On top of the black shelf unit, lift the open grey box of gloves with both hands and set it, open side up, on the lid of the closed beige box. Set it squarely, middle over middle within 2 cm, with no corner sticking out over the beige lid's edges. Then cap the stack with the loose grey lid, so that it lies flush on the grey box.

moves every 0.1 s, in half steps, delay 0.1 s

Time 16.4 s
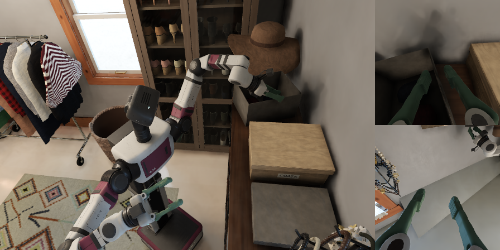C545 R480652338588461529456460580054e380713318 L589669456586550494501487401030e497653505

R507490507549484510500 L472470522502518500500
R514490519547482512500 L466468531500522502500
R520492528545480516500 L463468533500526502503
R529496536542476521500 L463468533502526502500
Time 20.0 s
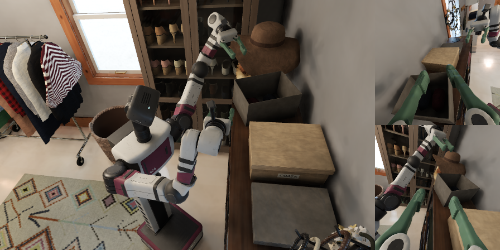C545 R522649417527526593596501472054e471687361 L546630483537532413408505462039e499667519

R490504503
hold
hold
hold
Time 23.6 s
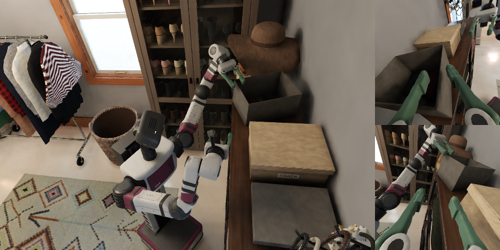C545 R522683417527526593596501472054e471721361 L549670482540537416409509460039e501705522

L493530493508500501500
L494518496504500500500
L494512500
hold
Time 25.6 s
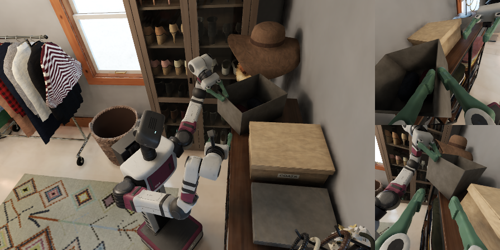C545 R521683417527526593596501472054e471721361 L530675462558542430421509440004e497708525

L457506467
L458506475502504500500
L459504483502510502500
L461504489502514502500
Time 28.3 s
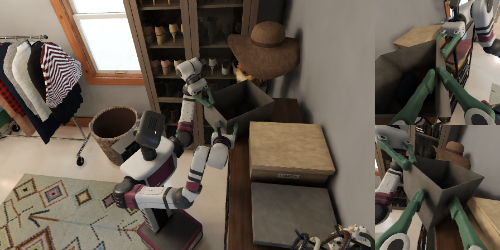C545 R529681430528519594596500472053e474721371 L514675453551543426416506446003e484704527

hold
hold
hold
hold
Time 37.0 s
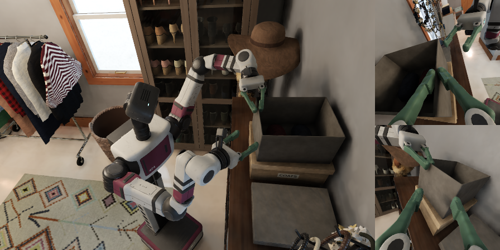C545 R539654383571521567568500427062e469698350 L553647410509543410401510495004e500648500

L493500509496504496500
L493500509496506496500
L491502509
L491502509498504496500
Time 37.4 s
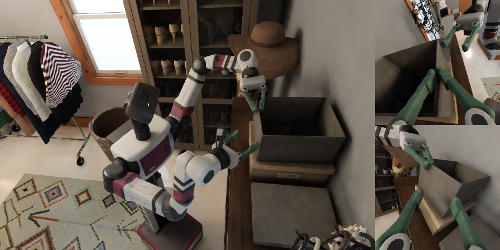C545 R539654383571521567568500427062e469698350 L554647410506542409401510498004e501649499

R494502506
hold
hold
hold
R498506496498502502500
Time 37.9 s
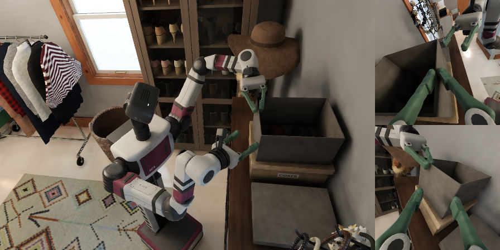C545 R539654384571521567568500427062e469698350 L553647411505542409401511499004e501649499

R501512486498504504497 L493502507498500496519
R510526469496510506500
R520544450493516511496
R529556437491520515500
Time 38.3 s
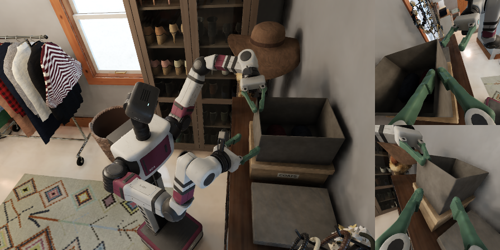C545 R540656379573524563565501424060e468698349 L553647411506542409401511499004e501649499

R533564435491522515497
R533566435489524515500
R531566433489524515500 L491502509
R529566433489524515500 L491496511
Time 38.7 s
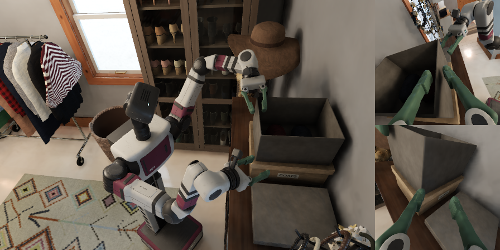C545 R549670364579537549552502414055e468701349 L554647410506541409401512499025e501649500

R525566434491526515496 L493490515498498502500
R519562440491524515500 L496480524494496502500
R514554449491520511500 L497472534492496503500
R506536469493514507500 L493468541492496503500
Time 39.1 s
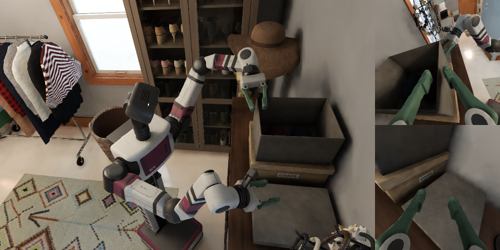C545 R556684348581549531535501406051e469703350 L554644412507539408401511498025e501649500

R499518488496508504500 L489470539492498503500
R494506500 L472480528492504499500
L457490515494510494500
L444498504497516492500
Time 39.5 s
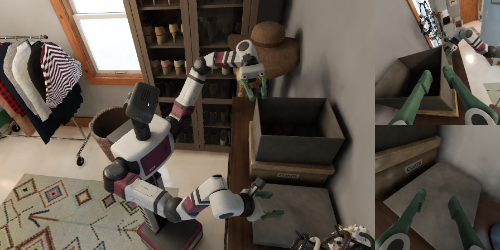C545 R558689342581553524529500404051e469703351 L553638419506533406401511497025e501651504

L436506499501518490500
L430510498503520490500
L428514500503522490500
L424516502503524490500
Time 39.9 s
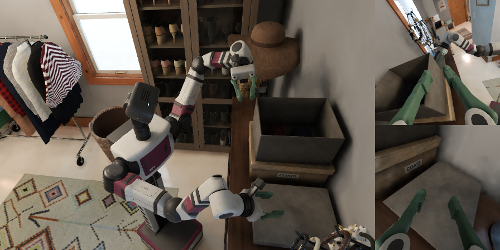C545 R558689342581553524528500404051e469703351 L541637417497533406402518510025e499653507

L422518506503524490500
L436516507504520494500
L458510505502514496500
L476508506
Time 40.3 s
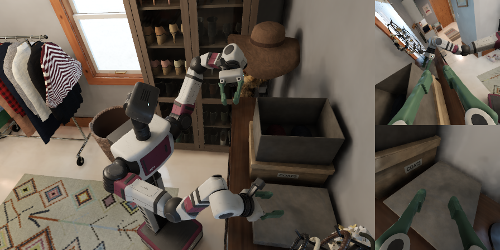C545 R558689342581553524528500404051e469703351 L527640417484536408407525526025e498654510

hold
hold
hold
R491506509
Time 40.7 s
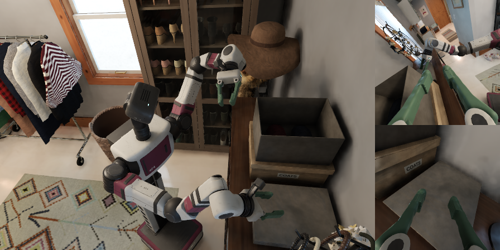C545 R558689342581553524528500404051e469703351 L525641416481536409408526529025e497654511

R491514509
R491522507
R491528507
R493528507
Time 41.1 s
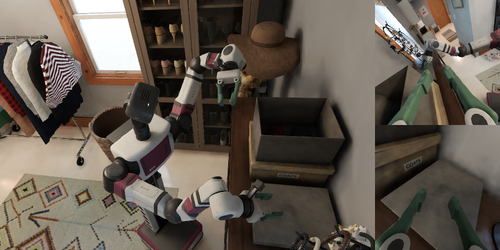C545 R558693342581553524528500404051e469706351 L525641416481536409408526529025e497654511

R493518507
R487510507
R477510510
R463510509
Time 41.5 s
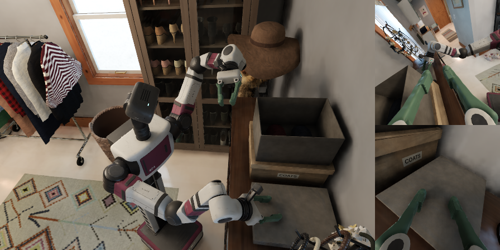C545 R558696342582552524528499404050e469711351 L525641416481536409408526529025e497654511

R451510510
R444510508
R443510509
R441510509498500504500
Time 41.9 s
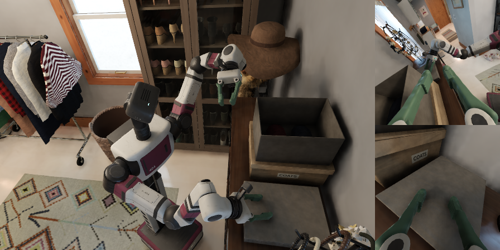C545 R549696344582551524528500404050e466717349 L525641417481536409408526529025e497654511

R442510509
R444510508
R448510506
R458508505
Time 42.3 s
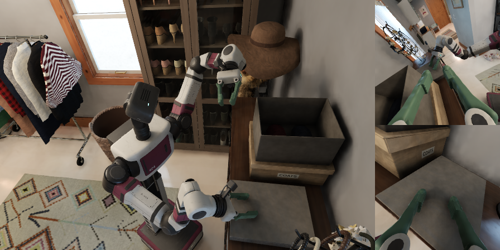C545 R538696346582552523527499404050e463722346 L525641417481536409408526529025e497654511

R472508502
R484504501
R490496501500498502500
R490482501502498502500
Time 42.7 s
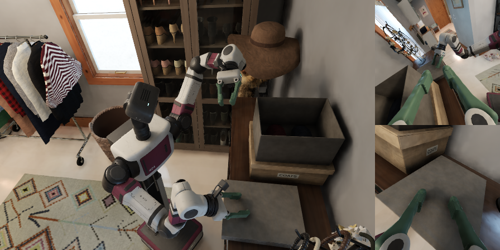C545 R533696346582552523528500404050e461724344 L525641417481536409408526529025e497654511

R488468503506498500500
R472466504520500498500
R458470507534502497500
R448478504542504501500
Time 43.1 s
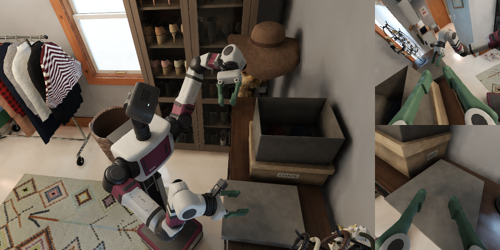C545 R530691346582550528528507404051e458720339 L526641416481536409408526529025e497654511

R444484503548504504500
R446486504551504508500
R448490506551504510500
R454494508549504512500
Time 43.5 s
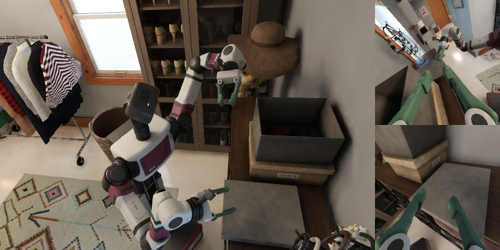C545 R520687347582541540524540412051e445720328 L525641416481536409408526529025e497654511

R459498509549502512500
R462504507549502512500
R468510503549504512500
R474520496549504510500
